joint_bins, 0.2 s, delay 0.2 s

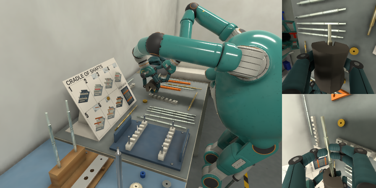R joints 134 48 -125 132 45 -60 -50, 482 -101 125, 63 3 -78, -78 1 -63, 2, tips 0 -11 129, 12 7 130, -12 9 130. L joints 115 32 -101 70 -51 85 53, 460 24 102, -43 0 -90, 90 0 -43, 11, tips 0 16 146, 12 -13 147, -12 -12 147. Torso joints 437. Base. Camera 164 975 554, 33 -84 -43, -93 -38 1

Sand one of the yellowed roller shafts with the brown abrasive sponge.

124 125 128 132 115 115 139 0 128 128 128 128 128 128 128 128 128 124 134 127 125 132 136 119 0 128 128 128 128 127 128 128 128 128 128 128 128 128
